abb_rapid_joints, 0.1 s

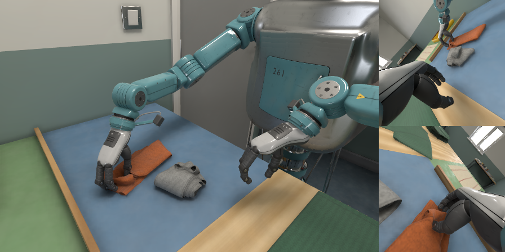R joints 65 11 -47 51 44 -59 -2, 669 -114 820, -5 -2 -100, 89 46 -5, 36, tips 15 21 124, 21 72 125, 4 72 125. L joints 78 51 -96 138 24 -72 78, 414 124 882, 8 -4 -100, -94 33 -9, 44, tips 15 -17 125, 21 -76 125, 4 -76 125. Torso joints 280. Base. Camera 775 344 1216, -52 -71 -47, -81 58 2
T_ROB_R: MoveAbsJ [65.0,10.7,-46.6,51.1,43.8,-58.7,-1.6], vmax, fine, tool0;
T_ROB_R: g_MoveTo 35.7;
T_ROB_R: Set_thumb [15.3,21.4,124.1];
T_ROB_R: Set_index [21.4,72.1,125.3];
T_ROB_R: Set_middle [4.0,72.0,125.1];
T_ROB_L: MoveAbsJ [78.4,50.6,-95.9,137.7,24.4,-72.5,77.8], vmax, fine, tool0;
T_ROB_L: g_MoveTo 43.8;
T_ROB_L: Set_thumb [15.0,-17.4,124.8];
T_ROB_L: Set_index [21.2,-76.0,125.3];
T_ROB_L: Set_middle [4.1,-76.5,125.4];
Set_torso [279.7];
Set_base [0.0,0.0,0.0];

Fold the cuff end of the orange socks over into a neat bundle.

T_ROB_R: MoveAbsJ [64.8,10.5,-46.7,50.3,43.8,-58.0,-2.2], vmax, fine, tool0;
T_ROB_R: g_MoveTo 27.8;
T_ROB_R: Set_thumb [15.3,25.4,124.1];
T_ROB_R: Set_index [21.4,67.1,125.3];
T_ROB_R: Set_middle [4.0,67.1,125.1];
T_ROB_L: MoveAbsJ [78.4,50.6,-95.9,137.6,24.5,-72.4,77.7], vmax, fine, tool0;
T_ROB_L: g_MoveTo 43.7;
T_ROB_L: Set_thumb [15.0,-17.5,124.8];
T_ROB_L: Set_index [21.2,-76.1,125.3];
T_ROB_L: Set_middle [4.2,-76.6,125.4];
